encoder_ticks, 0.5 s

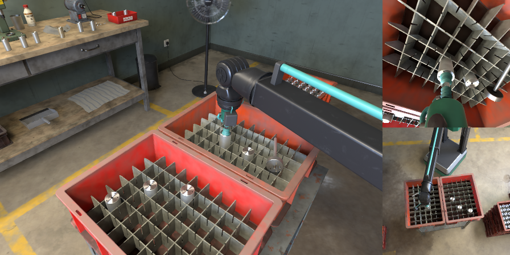R joints -28 93 281 281 0 -93 28, 965 497 104, 0 0 -100, 0 -100 0, 0. Torso joints 619. Camera 400 649 554, 80 -7 -60, -9 -100 0
1724,3104,281,281,2048,995,2372,0,619

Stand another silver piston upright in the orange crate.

1724,3087,280,280,2048,1012,2372,0,619
